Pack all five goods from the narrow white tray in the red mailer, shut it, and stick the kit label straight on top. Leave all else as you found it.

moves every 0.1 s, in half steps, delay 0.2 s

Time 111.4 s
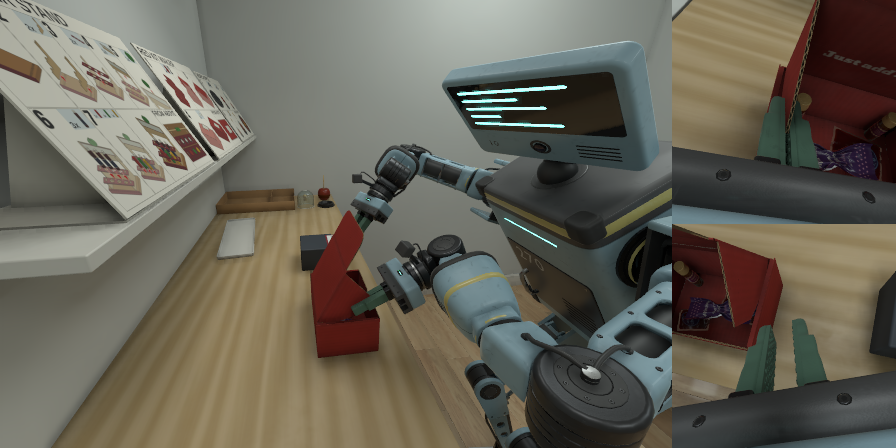C521 R512578437444575464446499584016e572539527 L511591376411544485482497598001e568572308

R481472495512462498511
R479472489514464497500
R477472485515464499507
R476472481515464501500
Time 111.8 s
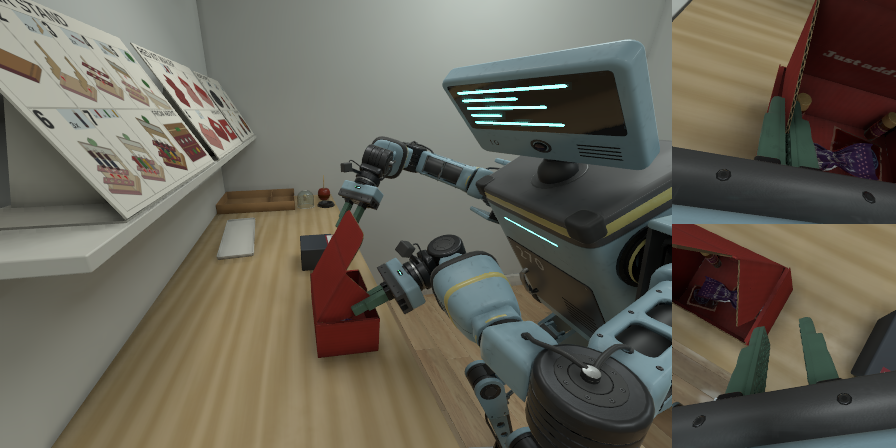C521 R508571437457578455425496566028e571538526 L511591376411544485482497598001e568572308

R473472480515464501508
R473472480515464501500
R476474481515464501507
R476472481515466501500
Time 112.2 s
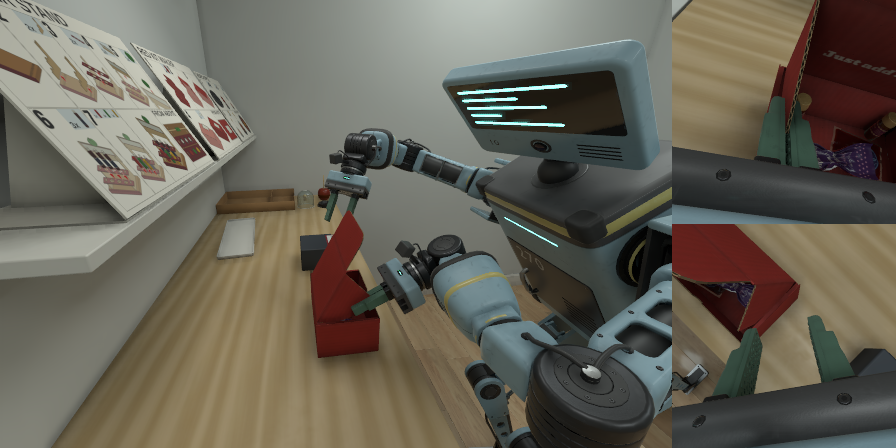C521 R502565434469583454410491543043e565535517 L511591376411544485482497598001e568572308

R474472482515466501507
R474472482515464501500
R478472470515466501509
R482472449517466500500
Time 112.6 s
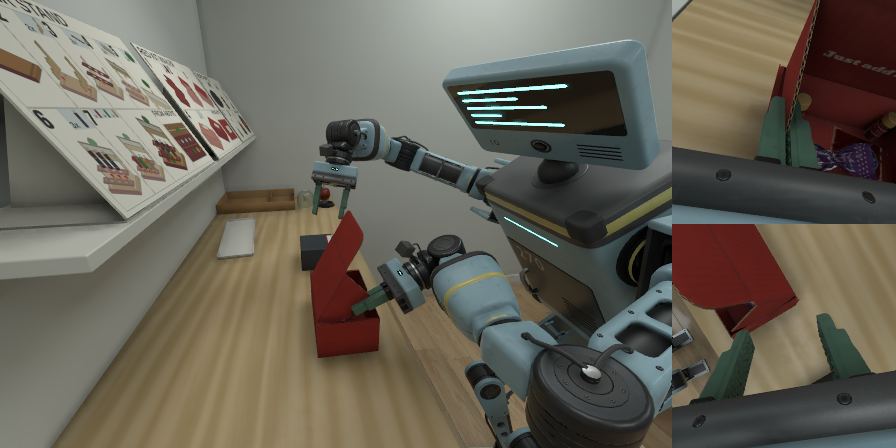C521 R497559430481588457402487516057e559532505 L511591376411544485482497598001e568572308

R492478424515472499500 L499502498499500498500
R506486404507482497500
R515492395503492497500
R522496395502498495500e503486409 L500502500
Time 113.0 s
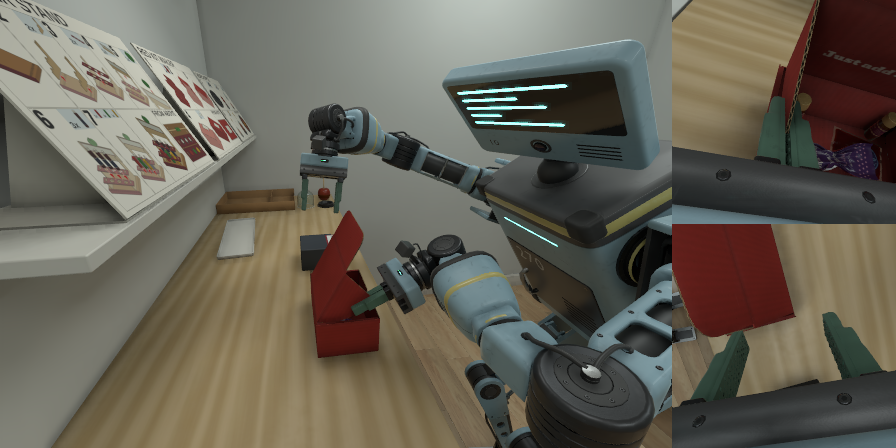C521 R494553419492593464401487490066e554528485 L511591376411544485482497598001e568572308

R521500410
R514500437
R506500466499500498500
R501500487
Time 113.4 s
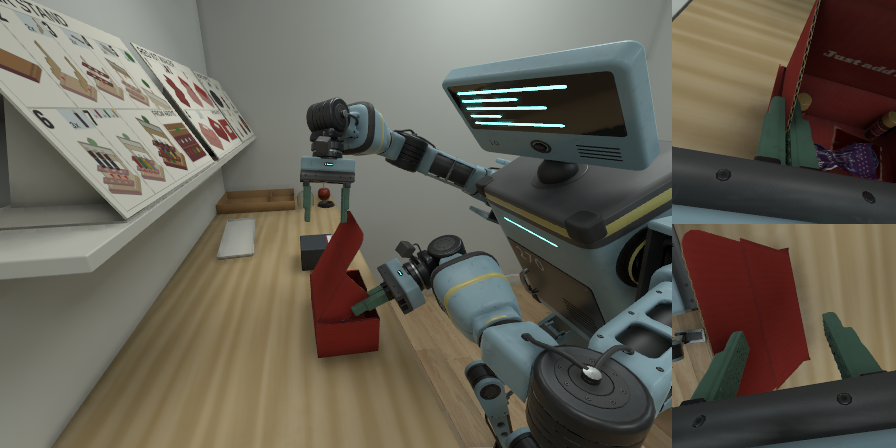C521 R498552398496594465401491486066e554525465 L511591376411544485482497598001e568572308

hold
hold
hold
hold
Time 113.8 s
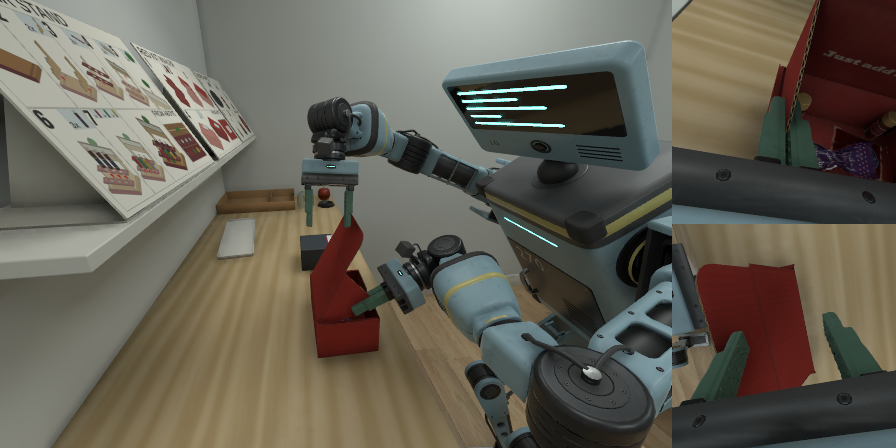C521 R499552393497594465401492486066e554525460 L511591376411544485482497598001e568572308

R512512504499500498500
R527526504500500496500
R534536506502500493500
R534540504501500491500
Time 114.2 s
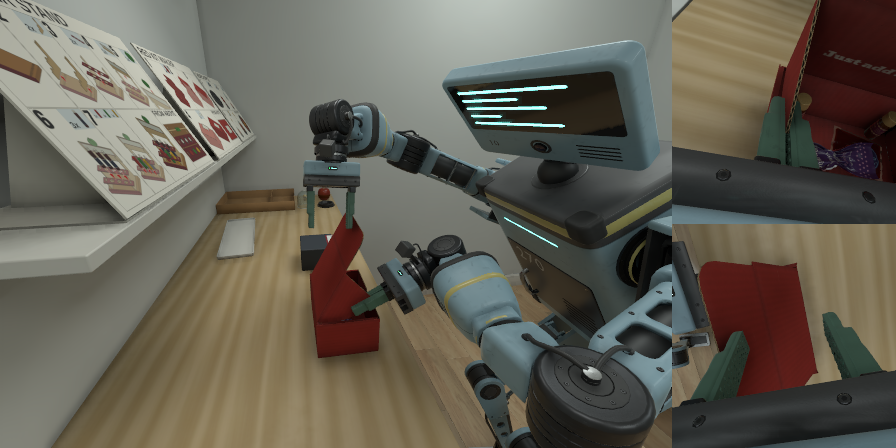C521 R501554393498594465401493486066e554526462 L511591376411544485482497598001e568572308

R525548503501500491500
R516554502502498489500
R504556500502498484500
R496554500504500481490
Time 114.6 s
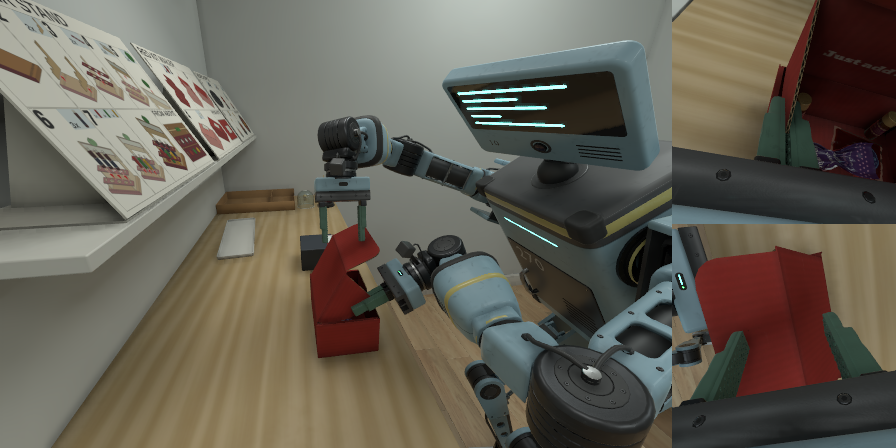C521 R507563394504594466401499486066e552529470 L511591376411544485482497598001e568572307

R487550499503500480500
R481544496504500477488
R483532496503500480500
R490526495503500486500 L500500500502500499506
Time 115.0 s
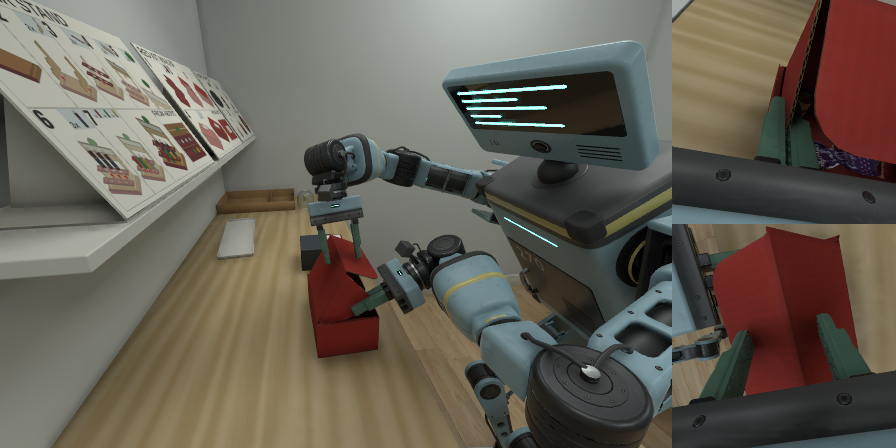C521 R506573395518593468402514486050e550536466 L511592376412544484482498598001e568572308

R495518498
hold
R499508498
hold
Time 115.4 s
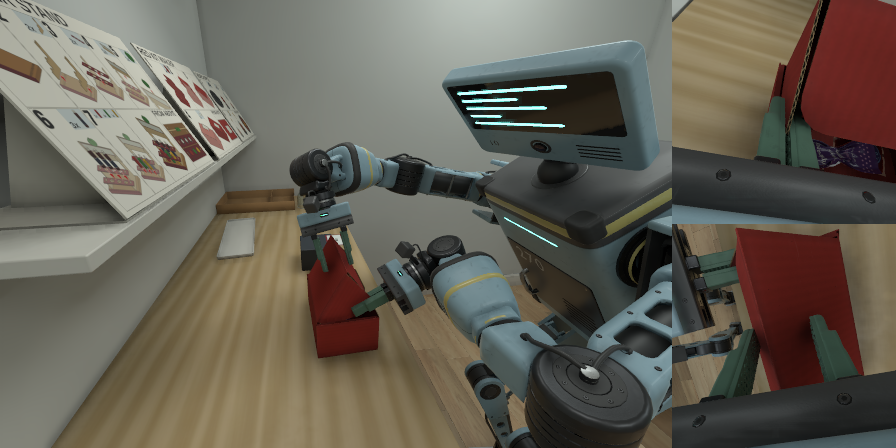C521 R504576394526592469403522486046e551540455 L511592376412544484482498598001e568573308

hold
L498498501500500500500
R502504499
hold
hold
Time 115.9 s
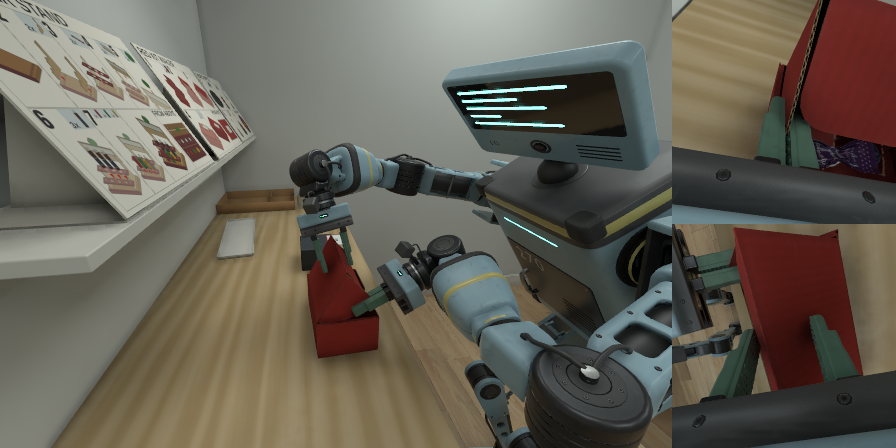C521 R503577394525592469403522486045e551540455 L511592376412544484481498598001e568573308

R502504499499500498500 L500498500500500500514
hold
hold
hold
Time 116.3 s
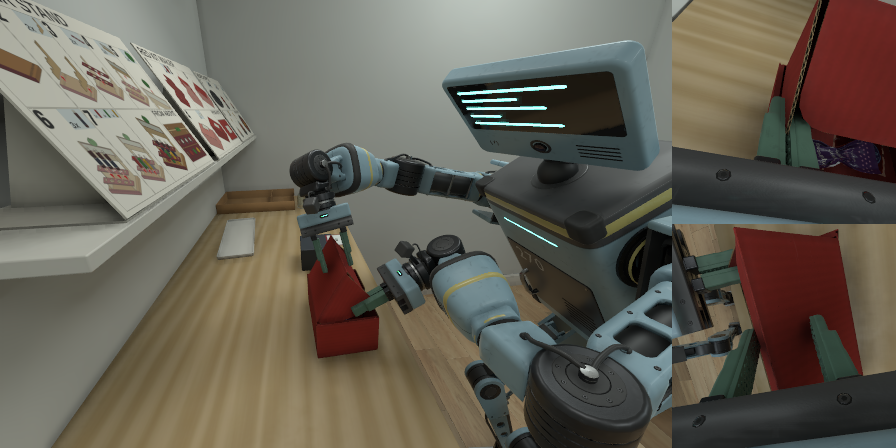C521 R503577394525592469403522486046e550540455 L511592376412544484481498598003e568572308

L505500502501502497500
L515500505503502490500e498484501
L526498507504500481500e493470505
L537498507503498475500e491464505
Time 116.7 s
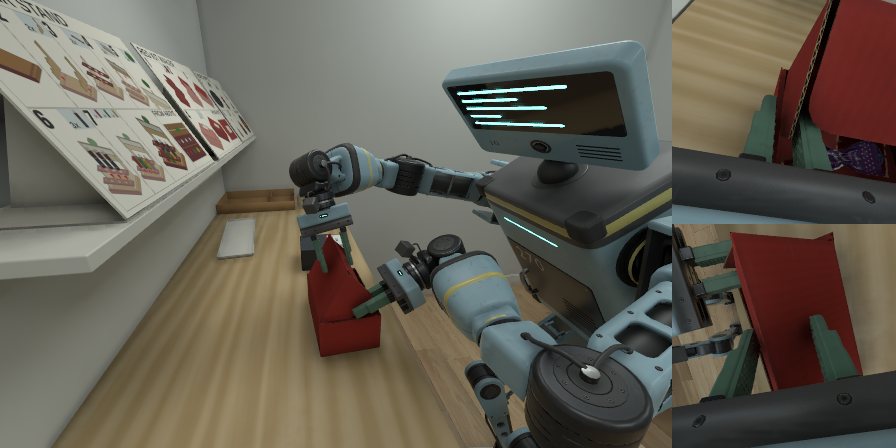C521 R504577394526592469404523486046e550540455 L511592376412545485482498598015e568572308

L543500507504500473500e493460505
L541498506504500473500e496458500
L533498502504500477500e498462501
L522498502503500486500e499472503
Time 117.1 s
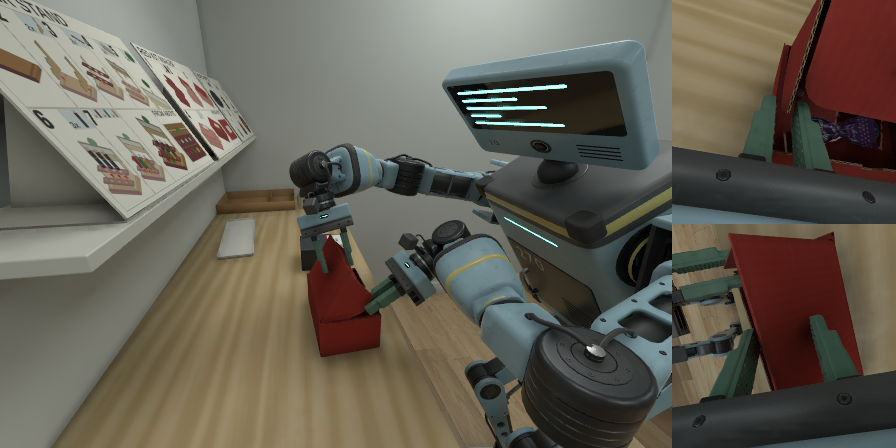C521 R504577394526592469404523486045e550540455 L519591377420559486482498598015e567565308

L515500488501500491500e506476487
L510500466e517470468
L507492441499506498508e538470432
L503482424500516496500e560478410
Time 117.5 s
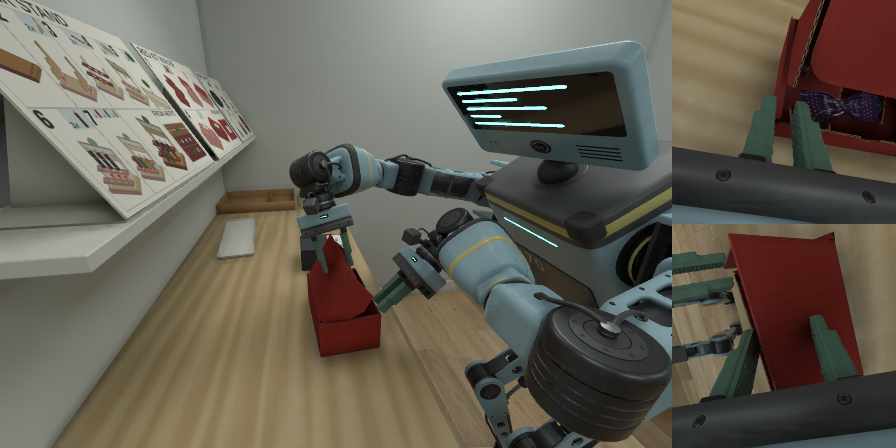C521 R504577394526591469404523486046e550540455 L524591377428568487481499598015e567558307

L500476416500524494512e578484397
L496468418500530494500
L496466422500532494508
L495466427500530494500
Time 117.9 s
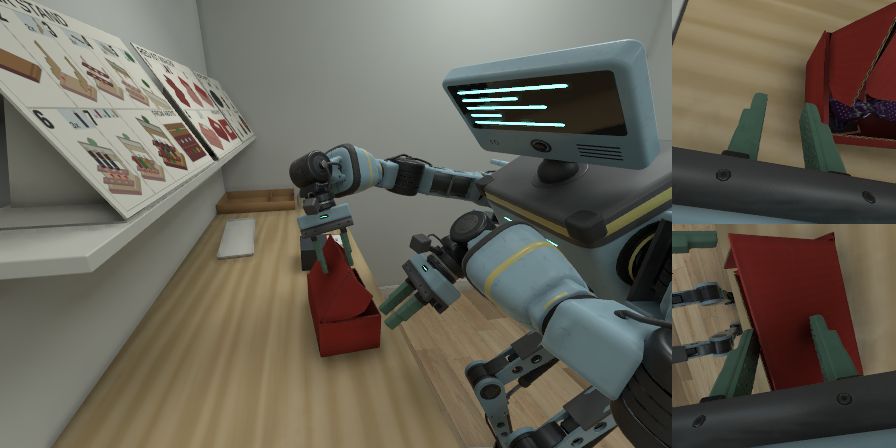C521 R504577394526591469404523486045e550540455 L525587362429570494491499600033e579553290

L496474439500524494503
L496482456500518496500
L498490477499510498500
hold
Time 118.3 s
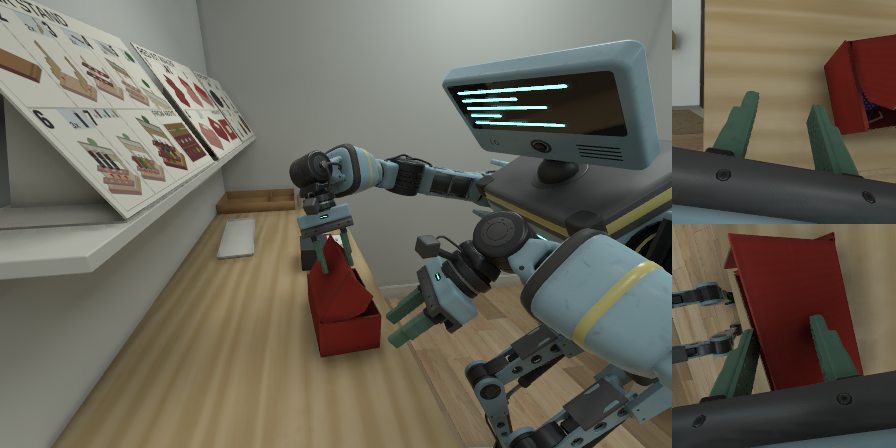C521 R504577394526592469404523486046e550540455 L525581347433574509513499599044e597552274

L499500498
hold
hold
R503506503499496509500
R509512507497492520500
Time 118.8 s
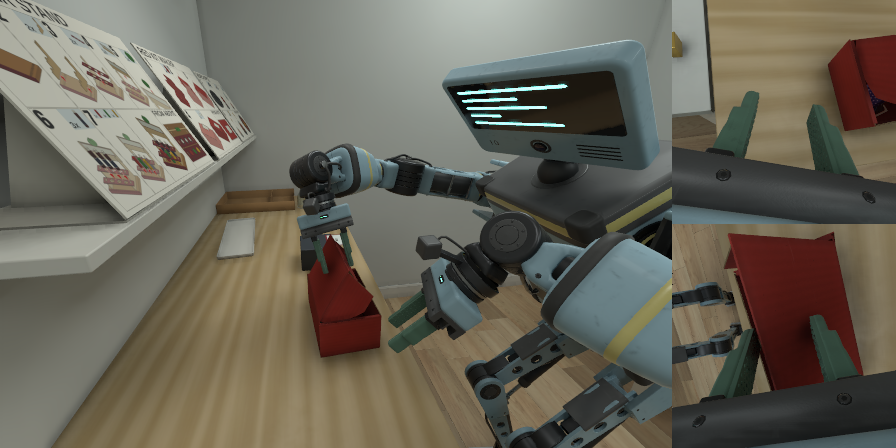C521 R504577394526591469404523486046e550540455 L524579344434574512517500598044e600552272

R514520509496492529500
R517524511493492533500
R518526508494494534500
R518526508493498537500e507490574
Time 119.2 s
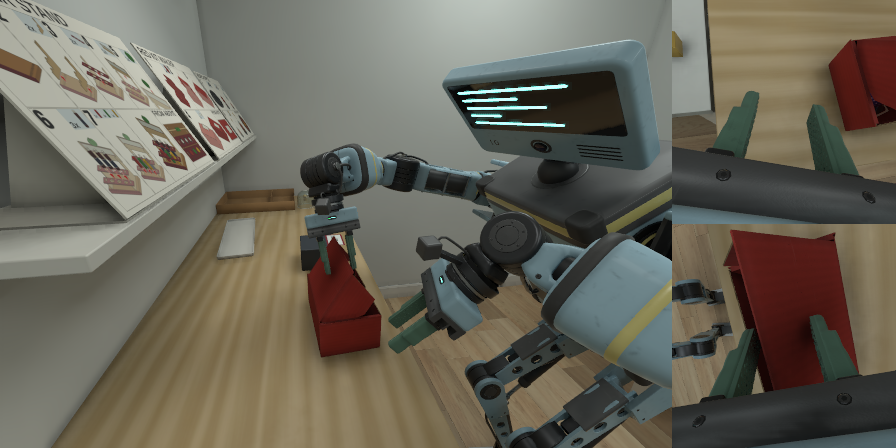C521 R506579395515594468402510482045e549539467 L524579343434574512517500599044e600552272

R515528505493500537500
R515528505492500535500
R514526503494500530500
R514522503495498521526
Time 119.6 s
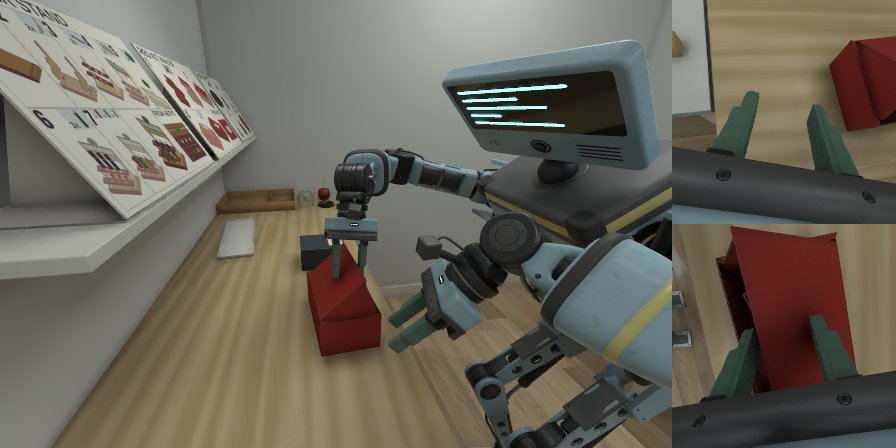C521 R510584396490592463404482480045e550538483 L524579344434574512517500599044e600552272

R521516505498498507500
R528514506502500493535
R528514506503500486500
R526520505502500484508
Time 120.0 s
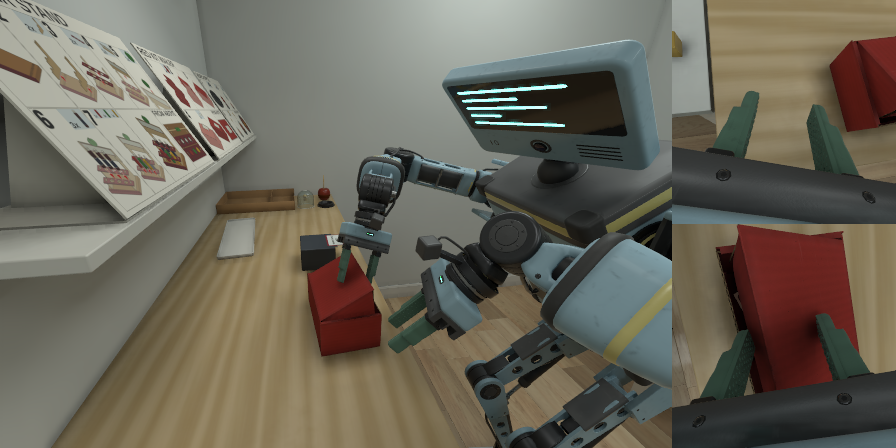C521 R513589397476588460408466481063e552538491 L524579344434574512517500599044e600552272

R520528503503500486500
R513532501504500488500
R507530502503500490500
R504524500
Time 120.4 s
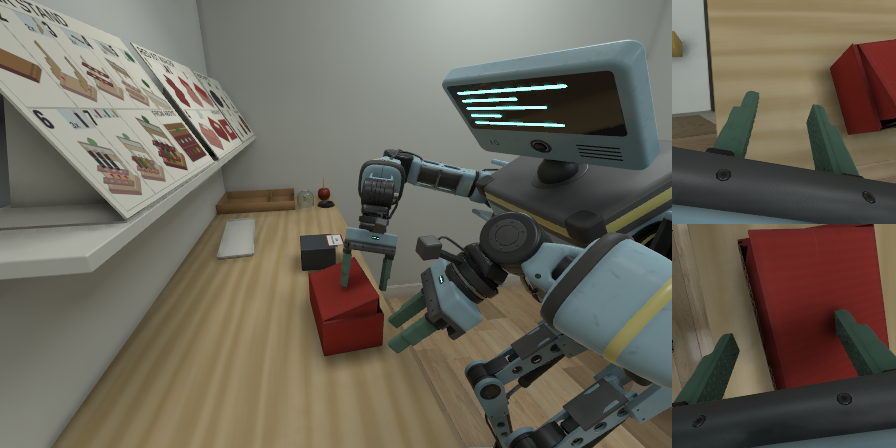C521 R519593398484591462405475480085e552540491 L524579344434574512517500599044e600552272

R502516499
hold
hold
hold
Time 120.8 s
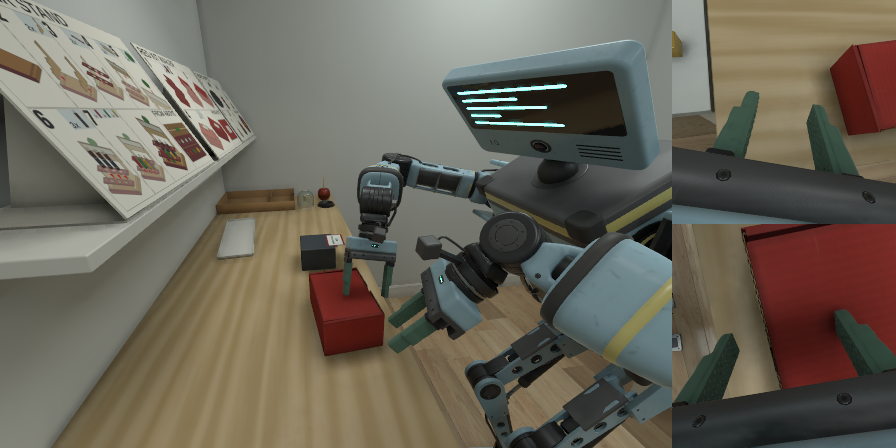C521 R519597398487592462404479480085e551543491 L524579344434574512517500599044e600552272

R501476504 L493502516496510495497
R501448513503500501494e510466509 L487502528493520492500
R496434540502504510500 L485500540490526491497e464486524
R498442574505508519494 L484500547489532489500e461482528
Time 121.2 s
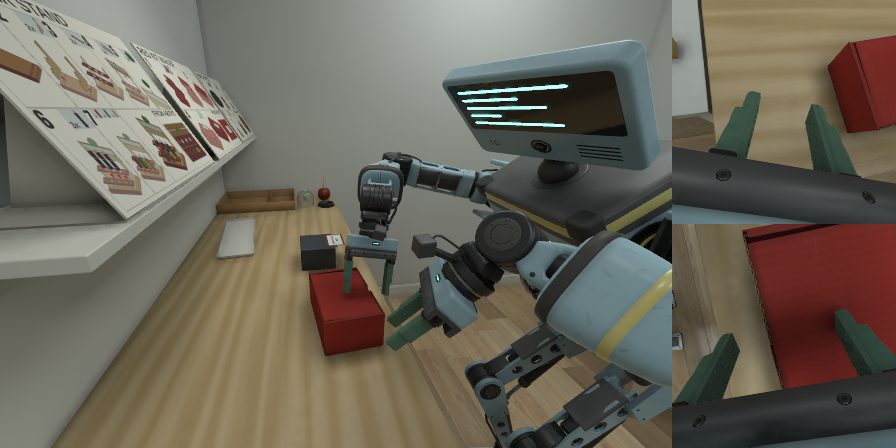C521 R520594399487592463404479480084e551542491 L523580346436576514522501598041e599552273

R498462600507510525500 L482498552489534487496
R498486610509512529493 L483500550487534488500
R496498613509512529500 L482502548487534488497
R498496612510512531493 L482500548487534488500
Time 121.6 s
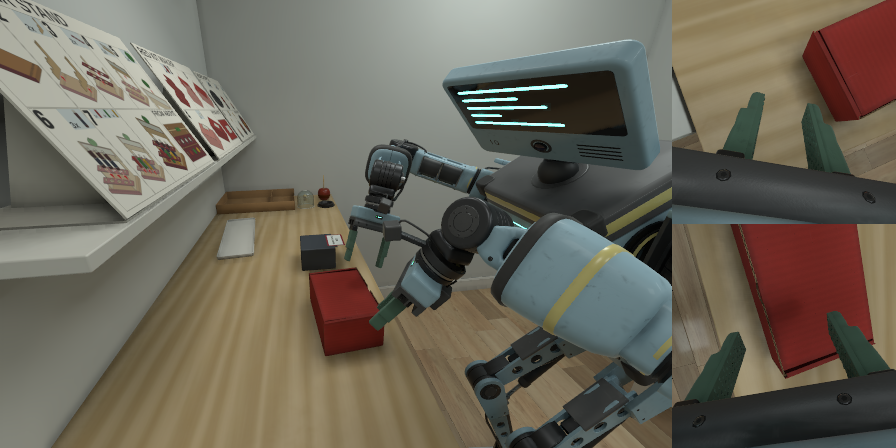C521 R519584415471590468408465484067e557533503 L520580356447582521544506589035e591549279

R499496614510510531500e563506585 L482500548487534488497
R499496614509510529493 L484500547489534489500
R499494614509512529500 L484500547489532487496
R498496612509512529494 L484500547487532488500
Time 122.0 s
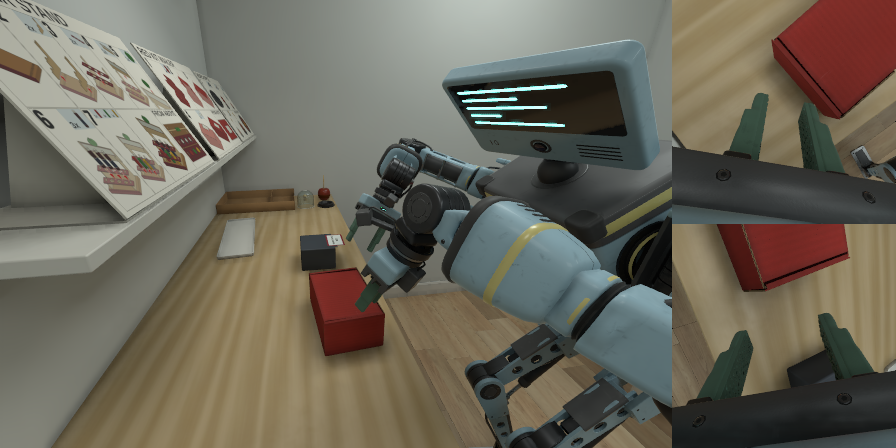C521 R519584440449583477417445489053e569534522 L516580366461589524566509574029e581547289

R499494610509512529500 L484500547487534488497
R502496604508512527500e581536559 L483500545487534490500
R500496579506508521500 L483500545487534490497
R500496549505504513500 L483500545487532488500
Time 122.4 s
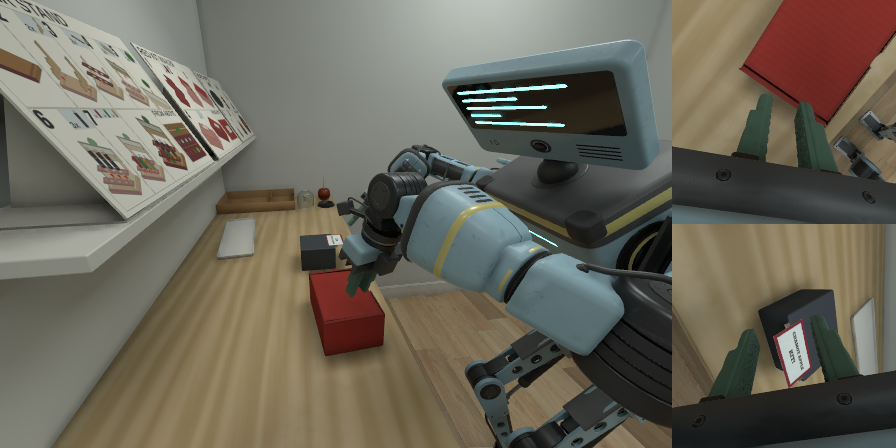C521 R519582464430571487430429492046e585542539 L512580376476594524583507555022e571545301

R499500524 L481500544489532487497
R498500507501502502497 L482500541489530489500
L488500530491524493500
L493498520494516496500
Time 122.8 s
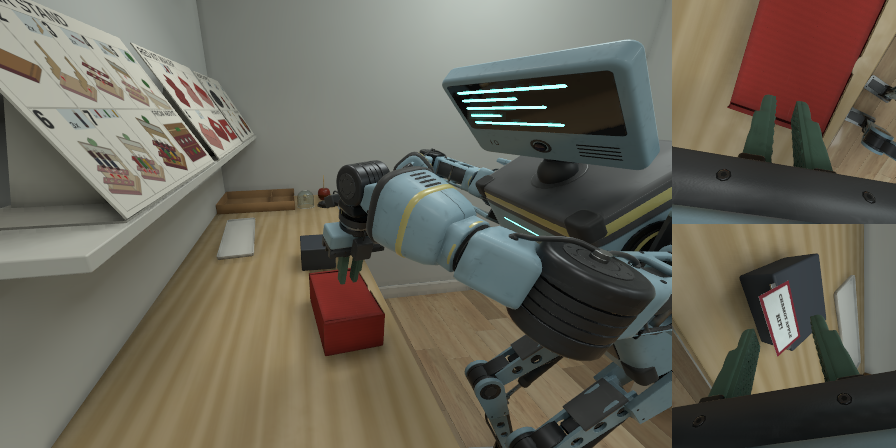C521 R518582473424565491436424492046e596546546 L508580385490598520595503532016e564543316

hold
L499500503
hold
hold
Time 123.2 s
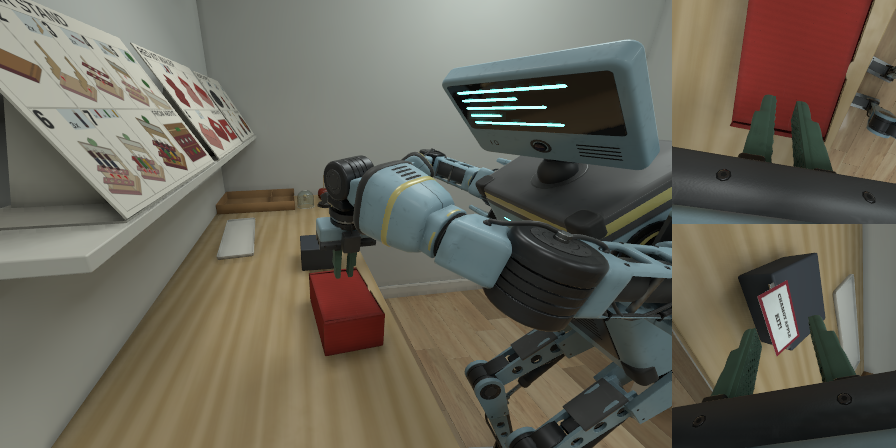C521 R518582473424564491436423493043e596546546 L506580389495598517597501522016e561542326

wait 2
R488514524
R476528548
R466538562
R461540560
R461540543
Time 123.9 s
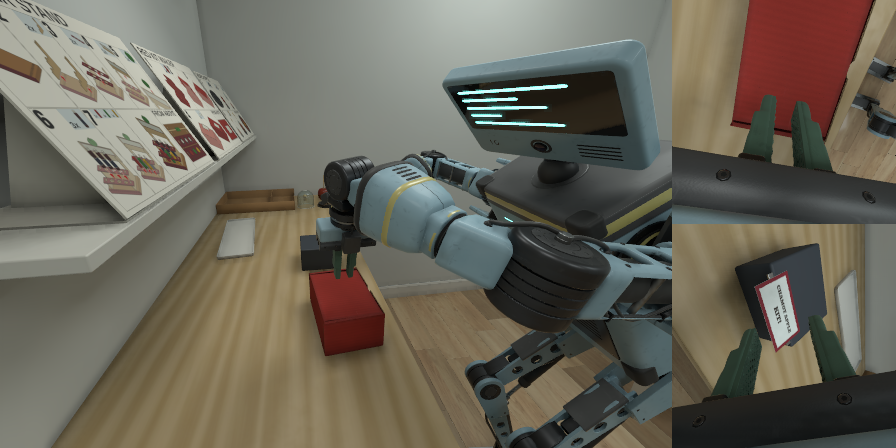C521 R516585478424564491436424493043e599549547 L506580389495598517597501523016e561542325

R464534523
R469526508
R477522500
R486512497
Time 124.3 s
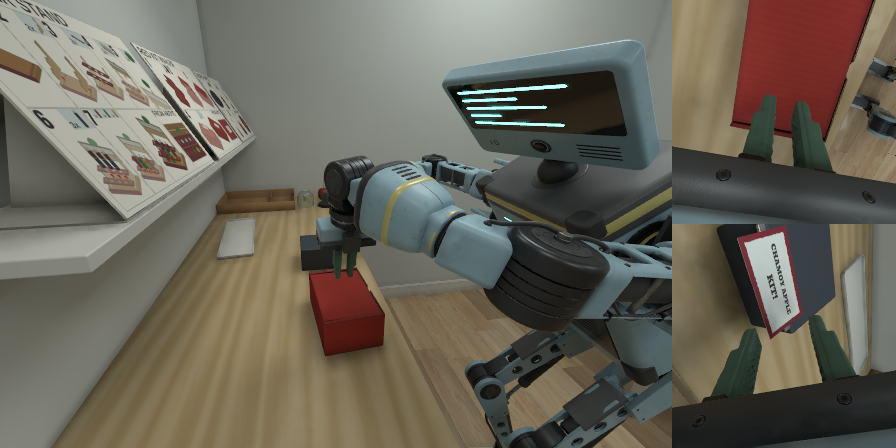C521 R507593487424564491436423493043e600552548 L506580389495598517597501523016e561542325

hold
hold
R502500499500498500460
R500500500500498500460
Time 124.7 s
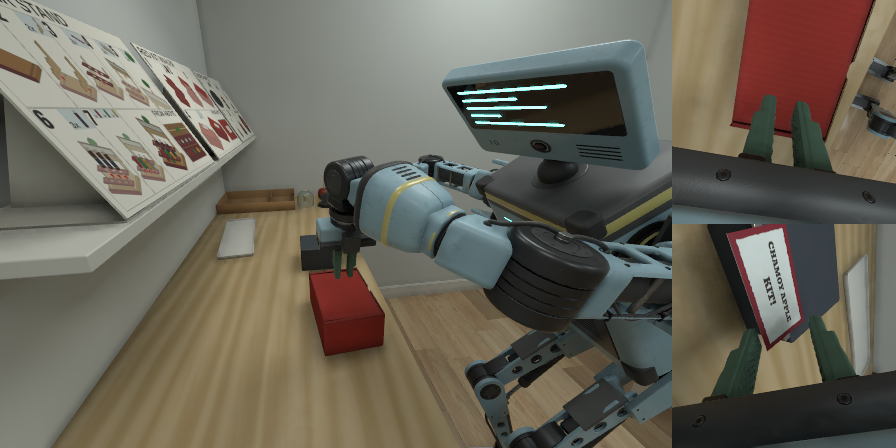C521 R504596487424564491436423493043e598552547 L506580389495598517597501523016e561542325

R500500500500500500465
hold
hold
hold
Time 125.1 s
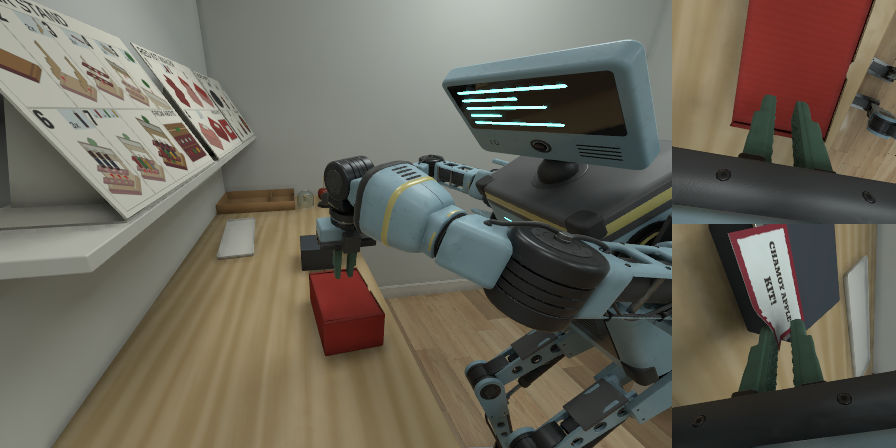C521 R504596487424564491436423492006e598552547 L506580389495598517597501523016e561542325

hold
hold
R496492500508500503500e493490494
R496490500515500505500e489486494
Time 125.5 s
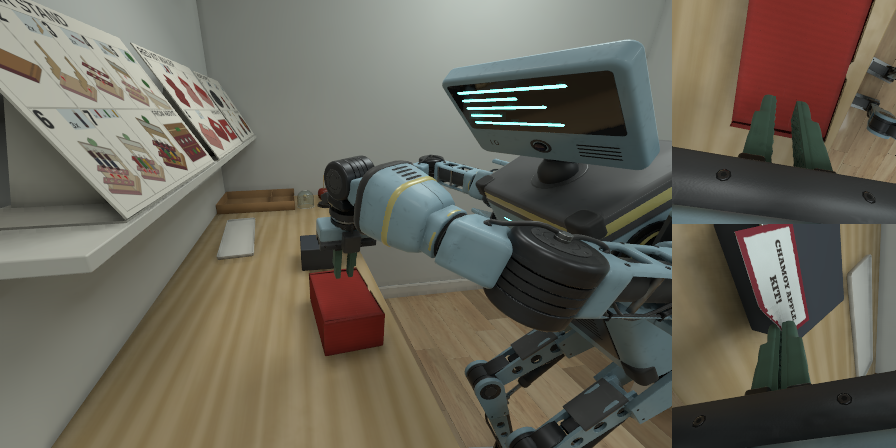C521 R505597488425565491435424492000e598552547 L506580389495598517597501523016e561542325

R495488498517500506500
R493488498517500506500
R494486500515500505500
R494484500510500505500
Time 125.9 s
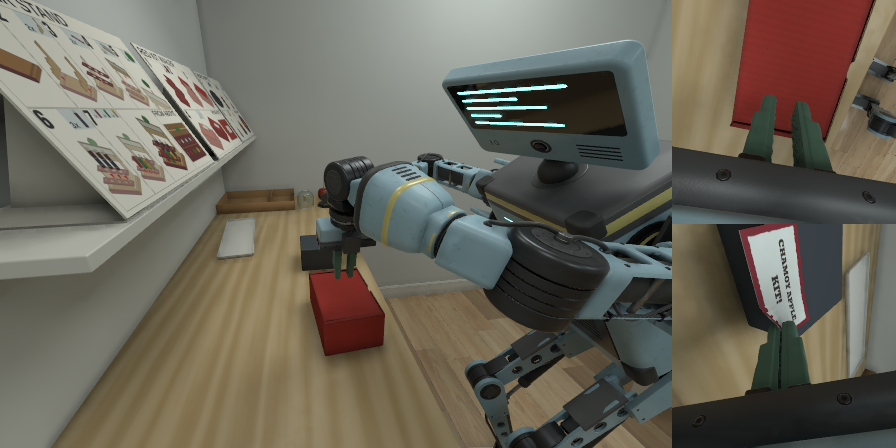C521 R505596487424565497436425485000e596551546 L506580389495598517597501523016e561542325

R496478500
R496472500
R500462500494500502500
R501462502488502502500
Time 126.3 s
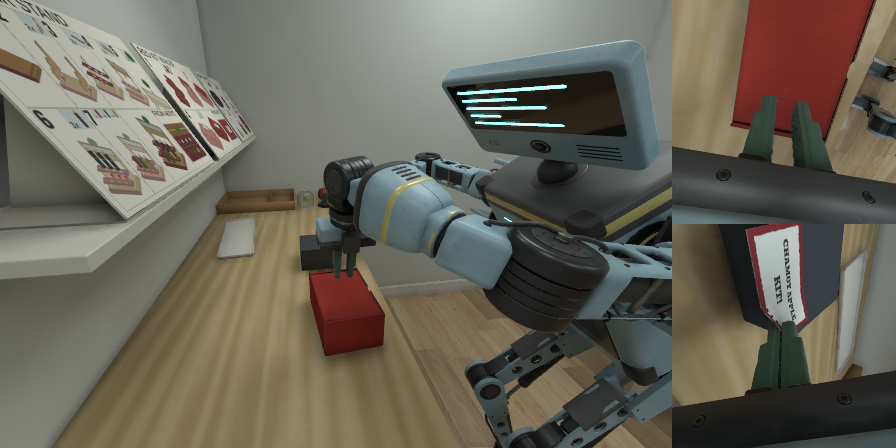C521 R504595487424565502437426479000e594549545 L506580389495598517597501523016e561542325

R496476501485502499500
R498480501487502499500
R500486500492500501500
hold
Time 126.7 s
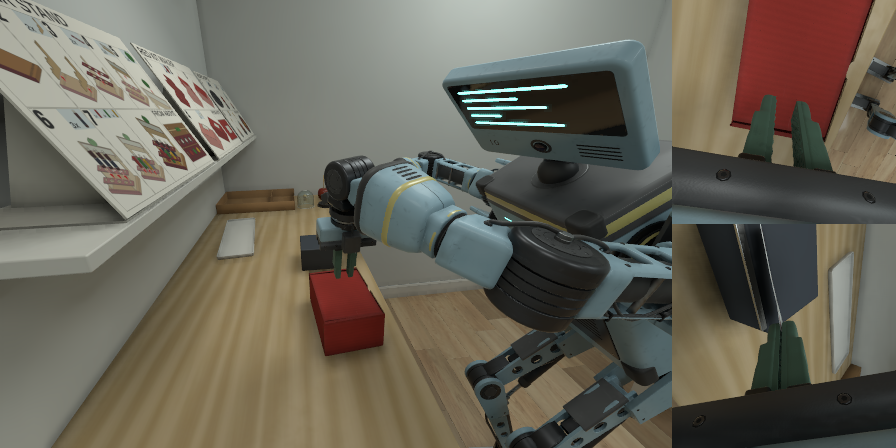C521 R504588487423564498437424485000e596549546 L506580389495598517597501523016e561542325

hold
hold
hold
R527486498
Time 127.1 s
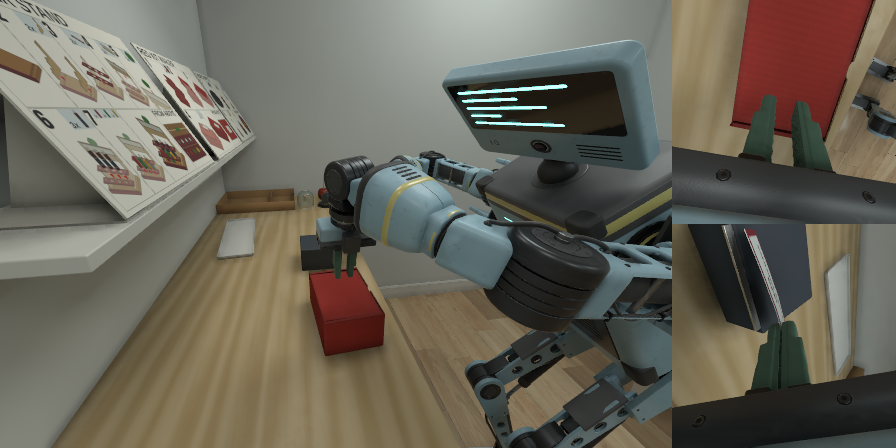C521 R504586487423564495437423487000e597549547 L506580389495598517597501523016e561542325

R548472492
R545472457498498501500
R529480418496496501500e459470477
R505494395496494501500
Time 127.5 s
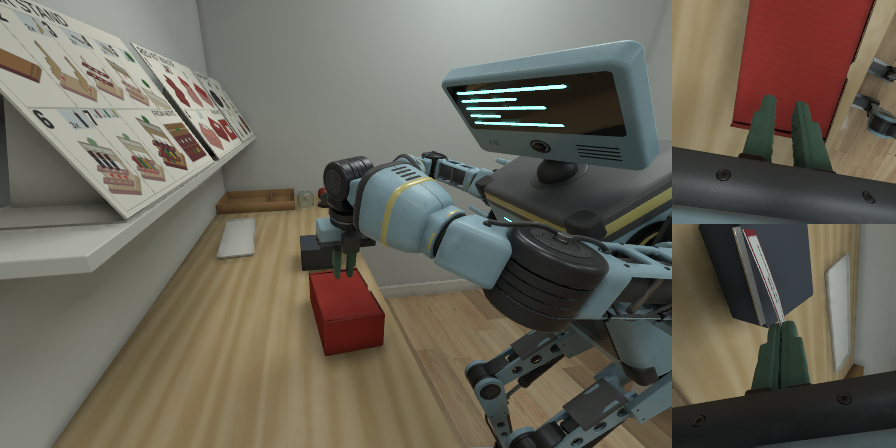C521 R509583487423564495437423487000e600549548 L506580389495598517597501523016e561542325

R490500390497494503500
R485506388497496503500
R485506390497496503500e409474426
R485506388497494503500e417478423
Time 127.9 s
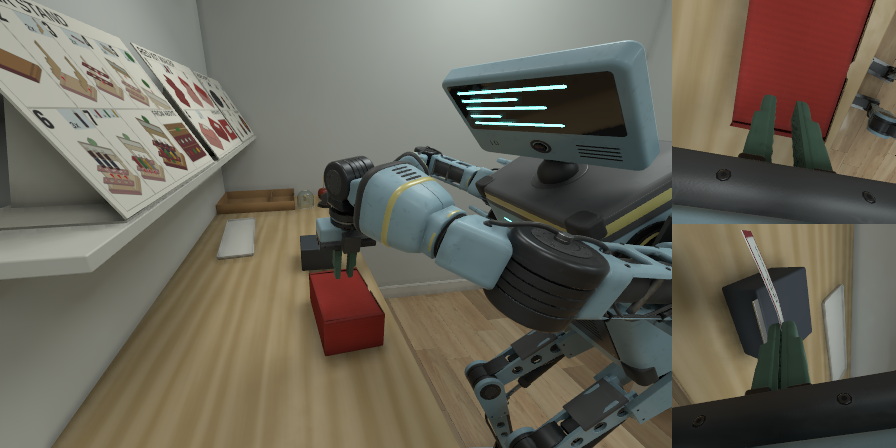C521 R512581467422562491439422487000e587543540 L506580389495598517597501523016e561542325

R485504388495494504500e423484418
R485504390495496504500e429486411
R485504390497496503500e435492409
R486506392497494503500e444498410
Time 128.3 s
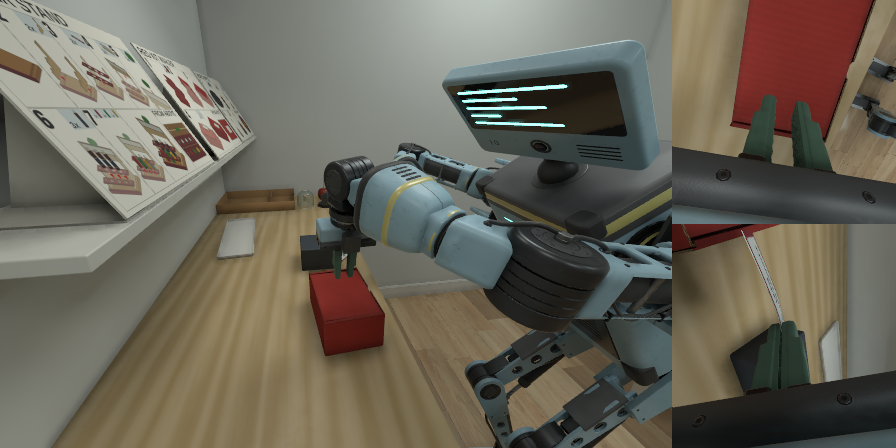C521 R509582443421560487441420487000e569538523 L506580389495598517597501523016e561542325

R487504400497494503500e454502415
R490504424497496503500e469502437
R495502453e482502460
R498500477e492498479
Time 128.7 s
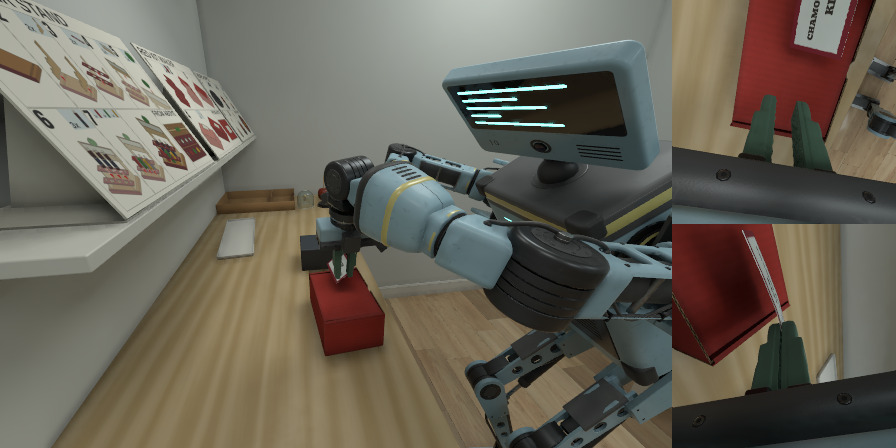C521 R506583420420558483443419487000e557537504 L506580389495598517597501523016e561542325

hold
hold
hold
hold
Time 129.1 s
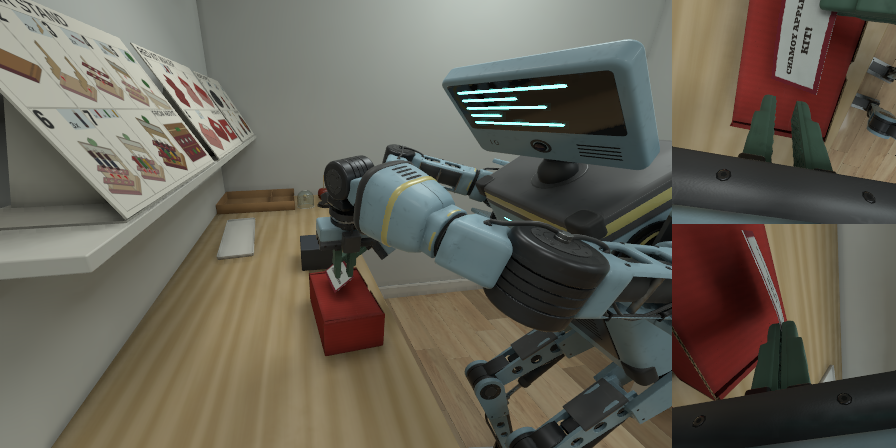C521 R505583413420557482444418487000e554537498 L506580389495598517597501523016e561542325

R504518505 L502510510496500500500
R510536509 L502522521490500497497
R510540509 L503530529486500497500
R507532506 L503532529484500498500
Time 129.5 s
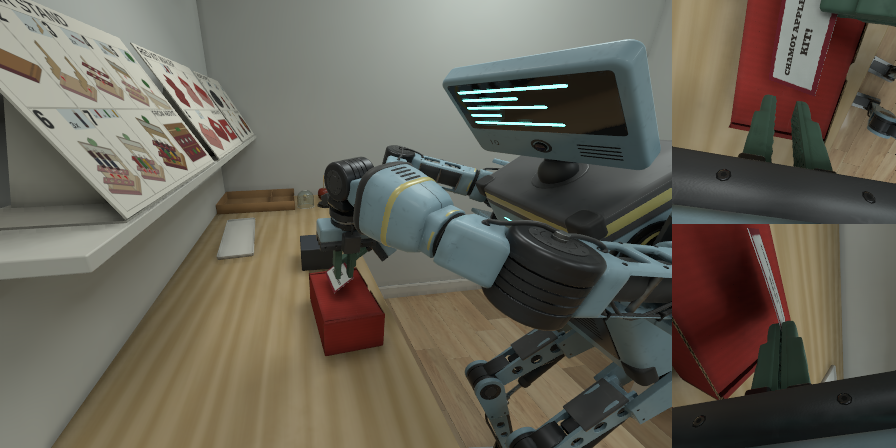C521 R505586414420557482444418487000e554538498 L507581390495599515597501523016e561542326

R505522502 L503526525487500499500
R505518502 L503520518490498497500
R503512501 L502512510
L499504503498500501500
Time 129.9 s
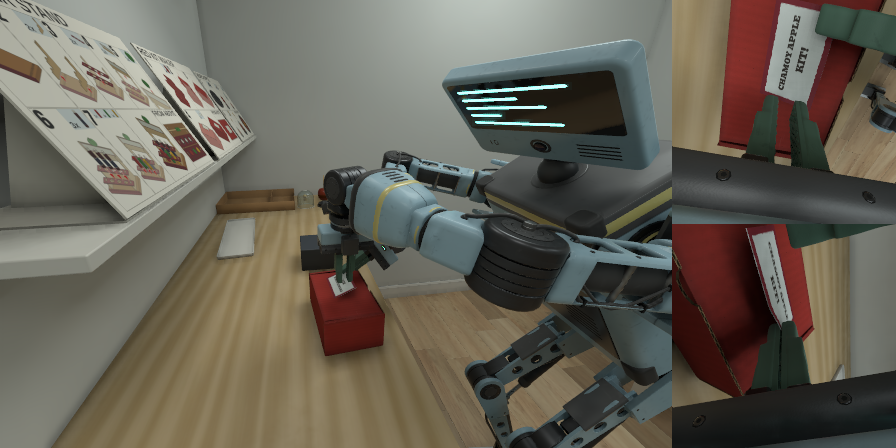C521 R507592415420557482444418487000e554542499 L507588396497600505597501523013e559543335

L500500500
hold
L500504500
L499520498497500499500
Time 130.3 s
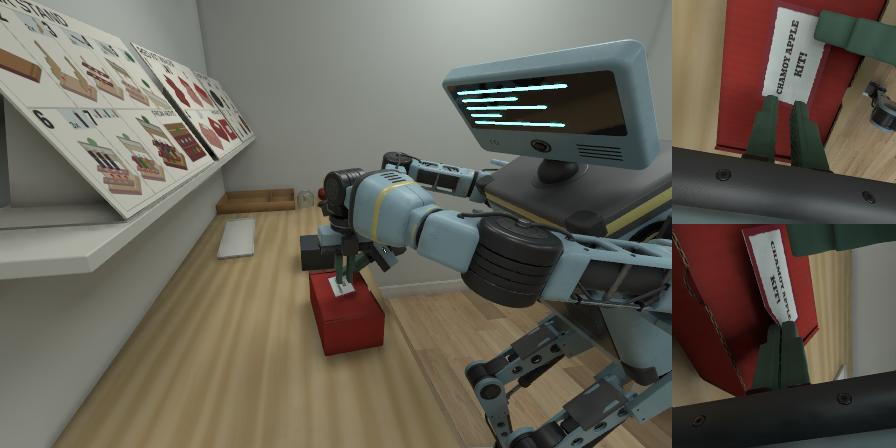C521 R507593415420557482444418487000e553543499 L507589397498600503597502523013e559543338

L499538498495500498500
L500538500495500498500
L500528500
L500520500
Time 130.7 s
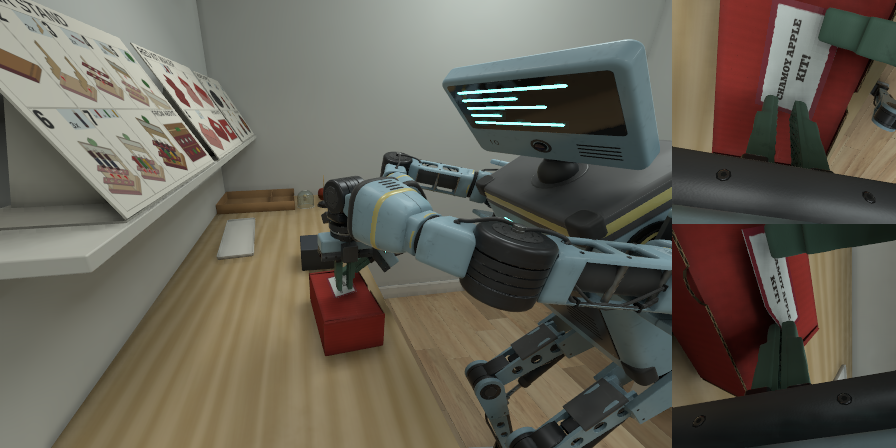C521 R507593415420557482444418487000e553543499 L507594397499600501597501523013e559545338

L499518498
hold
hold
hold
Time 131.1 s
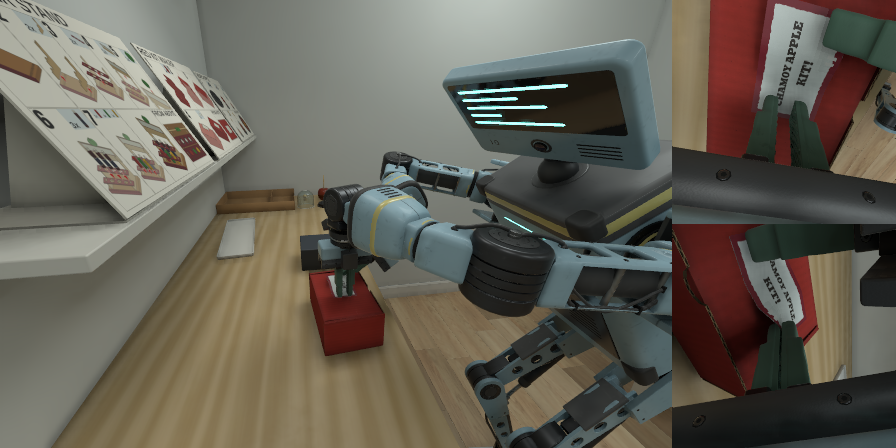C521 R507593415420557482444418487000e553543499 L507597397498600500597501523013e558547338

R496494500
R493490498500498500516
R493490498
hold
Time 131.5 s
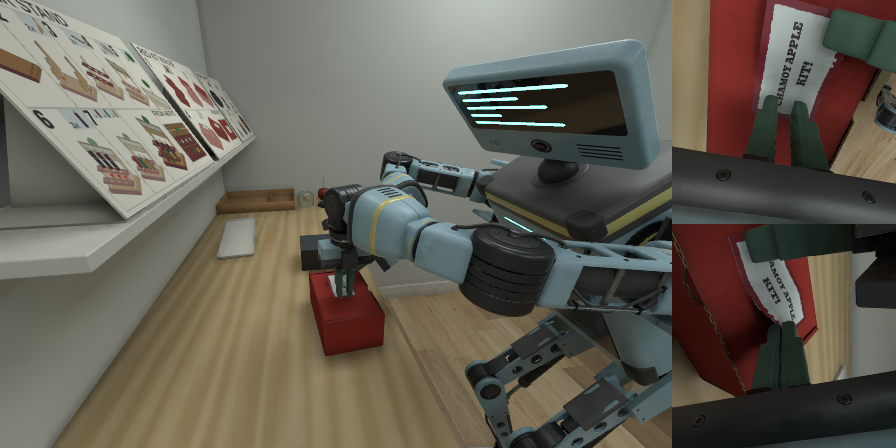C521 R507592415420558482444418487000e553543499 L507597397498600500597502523013e558547338

R498500501
R500498504
R508490514
R513480529500500500506
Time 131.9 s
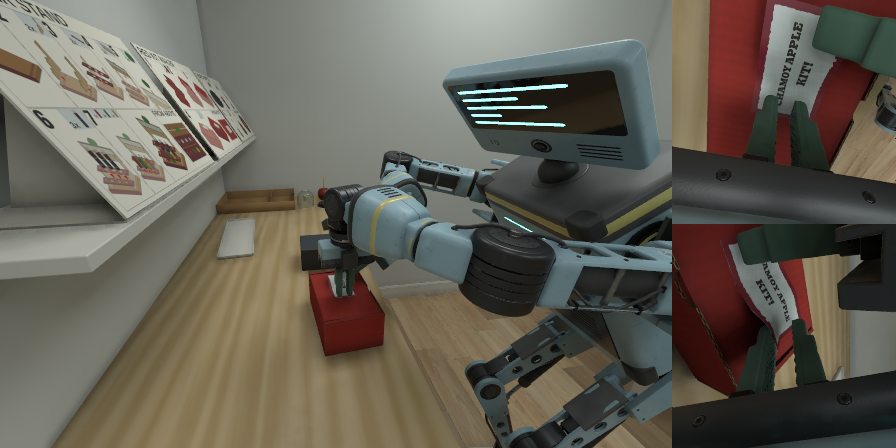C521 R506592415420557481444418487016e554543499 L507597397498600500597502523013e558547338

R502476551500498496500e529478553
R484476569502494493506 L500508500
R469478581503490492500 L500498500
R460480586503488490507 L501488502
